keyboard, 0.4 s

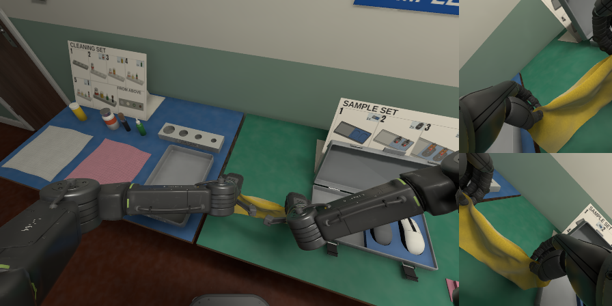R 177 620 256, -1 100 6, 28 -5 96, 1, tips 14 41 101, 18 53 104, 3 55 104, -11 52 102, -23 54 92. L 20 618 315, 2 100 6, -28 6 -96, 0, tips 15 -38 102, 18 -50 104, 3 -44 105, -11 -43 102, -23 -44 92. Base. Head 0 52. Camera 727, 0 79 61, 100 0 0

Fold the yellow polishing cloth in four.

R> f6 s6 L> a5 f12 s14 i1
